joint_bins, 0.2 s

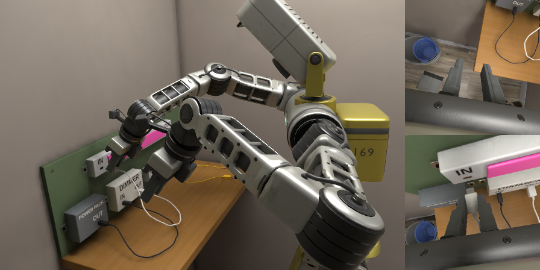R joints 110 -8 -116 59 -94 70 83, 609 41 222, 57 -14 -81, -24 -97 0, 18. L joints 126 91 -100 132 -89 79 29, 388 317 290, 56 -14 -82, -24 -97 0, 28. Torso joints 448. Base. Camera 147 926 614, 20 -93 -31, -98 -19 -5

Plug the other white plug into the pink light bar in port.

127 127 128 125 128 128 126 0 128 128 128 128 128 128 128 64 128 128 128 128
